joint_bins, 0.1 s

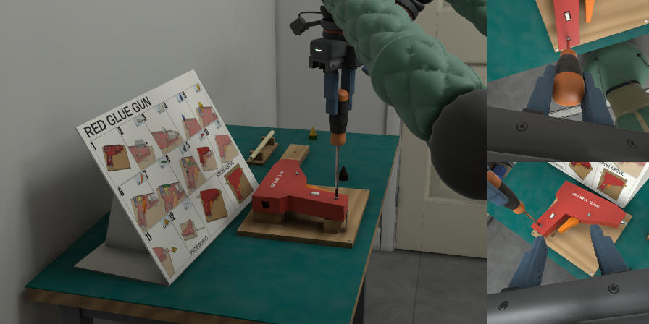R joints 130 44 -97 135 -94 58 -115, 563 1 289, 55 45 -71, 60 -80 -5, 50. L joints 113 48 -85 120 -66 101 -144, 598 163 255, 1 0 -100, -63 -78 -1, 28. Torso joints 446. Base. Camera 574 1326 594, 16 -92 -36, -99 -16 -3

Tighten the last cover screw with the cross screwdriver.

128 128 128 128 128 128 128 116 132 128 124 128 129 126 169 37 128 128 128 128
